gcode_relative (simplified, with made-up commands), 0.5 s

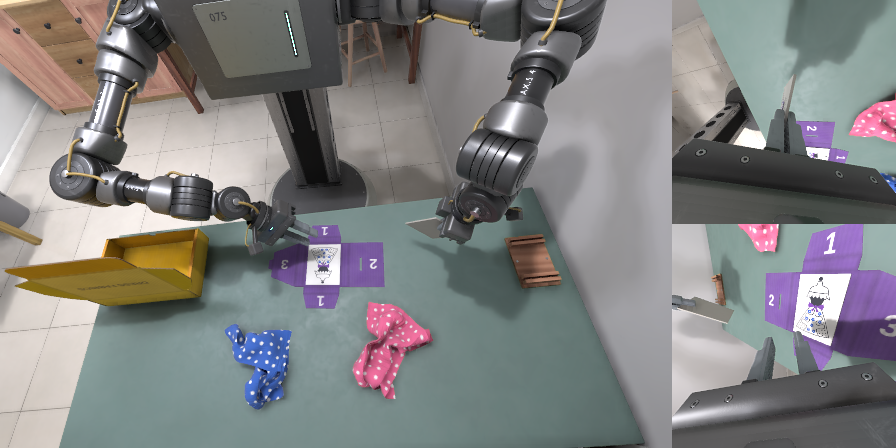R 476 61 107, 11 71 -69, 27 -69 -67, 27. L 497 383 159, -23 -13 -97, 90 -41 -16, 3. Camera 819 200 813, -47 -9 -88, 3 99 -11

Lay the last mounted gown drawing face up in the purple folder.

T1 G91 G1 X-51.2 Y97.2 Z58.9 A-13.8 B-23.7 C20.2 S26.9
T2 G91 G1 X-43.3 Y-72.9 Z18.3 A-8.3 B4.7 C-6.5 S5.0
